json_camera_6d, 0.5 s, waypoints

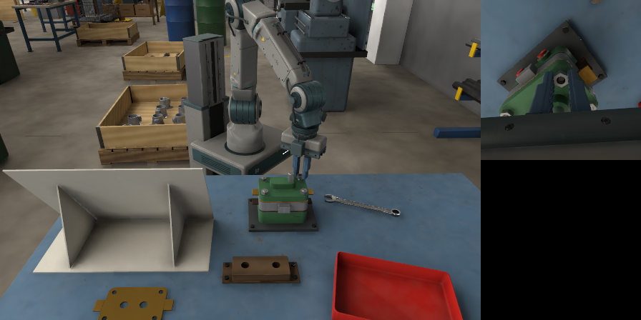R 169 37 939, 1 86 51, 83 28 -49, 16. Base. Camera 635, -1 -86 -51
{"arm": {"position": [0.169, 0.037, 0.939], "rotation": [0.562, -0.430, 0.707, 0.827, 0.279, -0.488], "gripper": 0.016}, "base": [0.000, 0.000, 0.000]}

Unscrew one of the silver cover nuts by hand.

{"arm": {"position": [0.168, 0.037, 0.940], "rotation": [0.562, -0.423, 0.711, 0.827, 0.280, -0.487], "gripper": 0.031}, "base": [0.000, 0.000, 0.000]}
